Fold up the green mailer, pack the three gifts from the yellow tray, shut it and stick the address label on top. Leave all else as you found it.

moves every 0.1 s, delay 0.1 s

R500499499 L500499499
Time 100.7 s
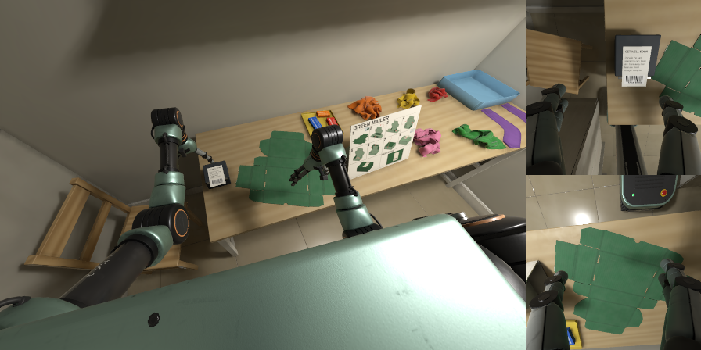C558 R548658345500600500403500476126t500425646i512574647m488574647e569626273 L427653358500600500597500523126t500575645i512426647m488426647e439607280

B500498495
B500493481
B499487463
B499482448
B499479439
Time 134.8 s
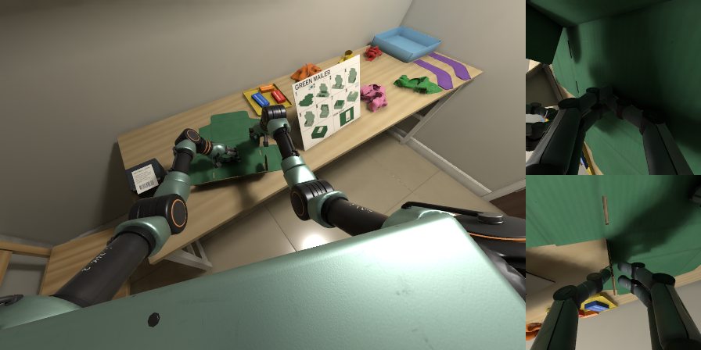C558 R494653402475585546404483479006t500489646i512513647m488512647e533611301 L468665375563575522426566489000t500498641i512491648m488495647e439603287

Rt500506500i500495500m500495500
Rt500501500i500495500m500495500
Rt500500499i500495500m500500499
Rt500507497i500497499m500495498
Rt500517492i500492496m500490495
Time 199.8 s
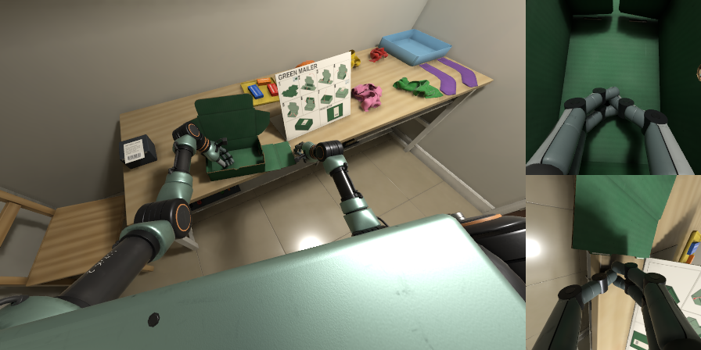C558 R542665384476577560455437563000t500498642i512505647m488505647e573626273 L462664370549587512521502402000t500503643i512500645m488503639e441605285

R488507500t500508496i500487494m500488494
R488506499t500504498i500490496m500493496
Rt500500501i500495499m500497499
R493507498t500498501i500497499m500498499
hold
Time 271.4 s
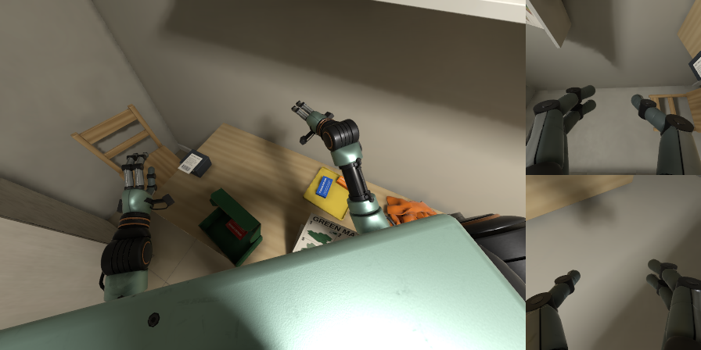C558 R540615386482547586428434521095t500443646i512556647m488556647e577625271 L418602322483496599489599502050t500534646i512467646m488467646e438621187

R515528501493501495500
R523539502490502494500
R528545503488503493500
R531548501487503493500
R532546499487503493500
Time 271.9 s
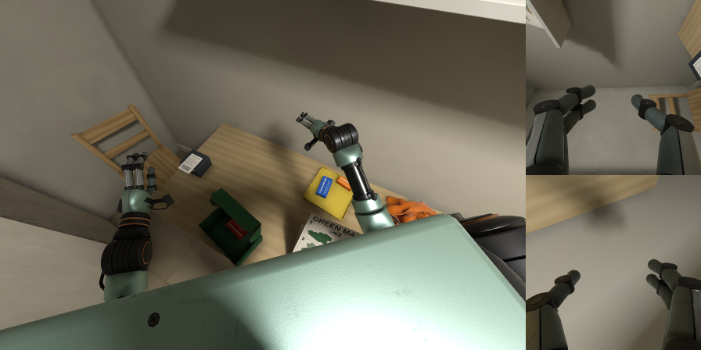C558 R551633387490562578423446533095t500443646i512556647m488556647e583623271 L418602322483496599489599502050t500534646i512467646m488467646e438621187

R534545496487503493500
R535542494488503493500
R538541491488503493500
R539539489488504494500
R540537488488505494500
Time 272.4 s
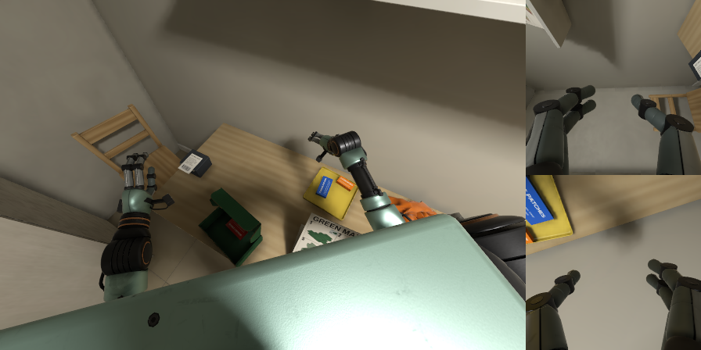C558 R571658384503579561419466548095t500443646i512556647m488556647e590620272 L418602322483496599489599502050t500534646i512467646m488467646e438621187

R541535486488505494500
R543533483488504494500
R544531481489505494500
R544528479489505494500
R544526478489505495500
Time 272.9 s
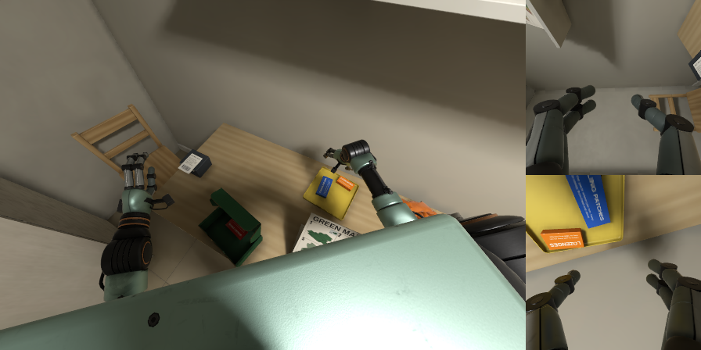C558 R594677376517589542422486561095t500443646i512556647m488556647e596617272 L418602322483496599489599502050t500534646i512467646m488467646e438621187

R540522478490505495500
R532516482492504496500
R518508489
R505501496499501499500
hold
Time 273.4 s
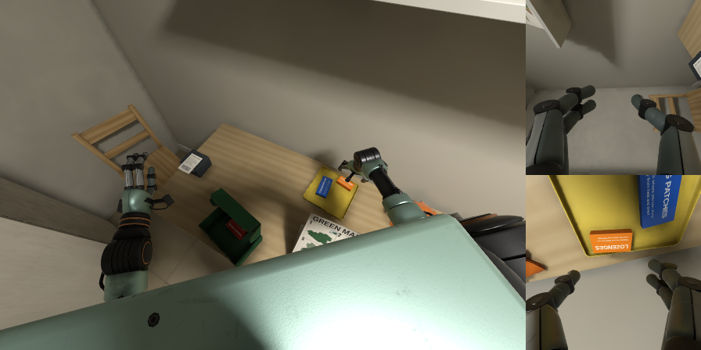C558 R610687367525593528425499566095t500443646i512556647m488556647e599615273 L417602322483496599489599502050t500534646i512467646m488467646e437621187

R499498499
hold
hold
R499512500497500503500
R499525501494500505500
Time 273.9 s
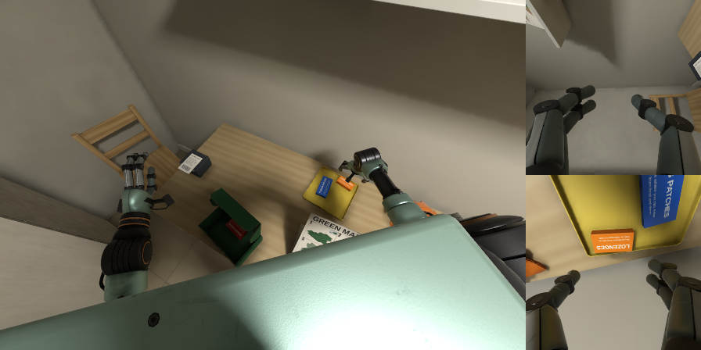C558 R610689367524593527426500567095t500443646i512556647m488556647e598615274 L418602322483496599489599502050t500534646i512467646m488467646e438621187

R499530502493500506500
R499528502493499506500
R499522501
R499516499
R500512497
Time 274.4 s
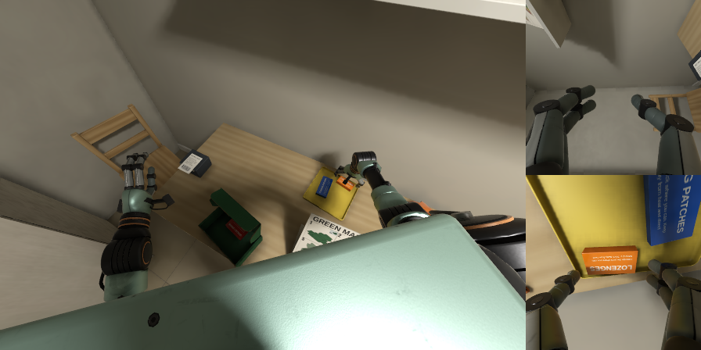C558 R610703368516597518425500566095t500443646i512556647m488556647e590615284 L418602322483496599489599502050t500534646i512467646m488467646e438621187

R499511498
R499512499
R500512499
R500506500500500500500
hold
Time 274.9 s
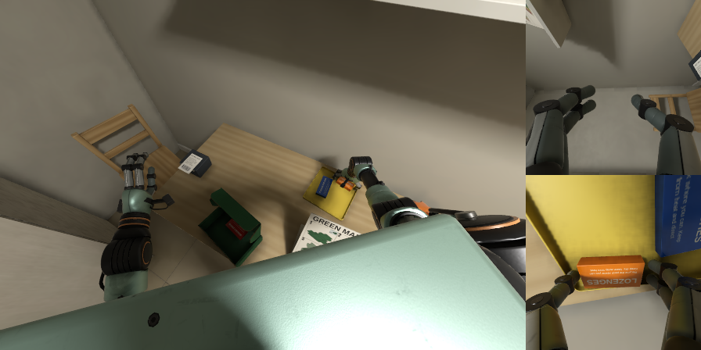C558 R610709368516597518425500566095t500443646i512556647m488556647e587615288 L418602322483496599489599502050t500534646i512467646m488467646e438621187

R500500498
Rt500505500i500496500m500496500
Rt500506500i500495500
Rm500495500
Ri500494500m500495500
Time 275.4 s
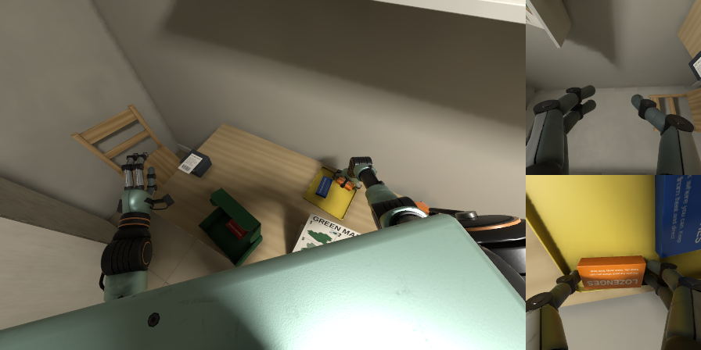C558 R610709368516597518425500566088t500448646i512554646m488552647e587615288 L418602322483496599489599502050t500534646i512467646m488467646e438621187

Ri500494500m500495500
Rt500501500i500494501m500495500
Rt500502500i500494501m500500499
Rt500498500i500494501m500501500
hold
Ri500495500
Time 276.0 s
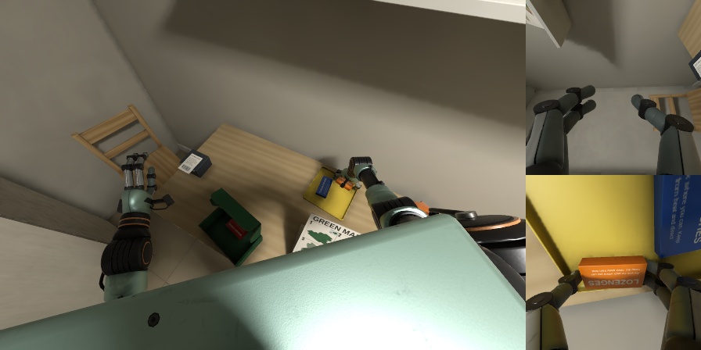C558 R610709368516597518425499566085t500448646i512550647m488550646e587615288 L418602322483496599489599502050t500534646i512467646m488467646e438621187

Ri500495500
Ri500495500
Ri500495500
Ri500494500
hold
Rt500502500i500499501
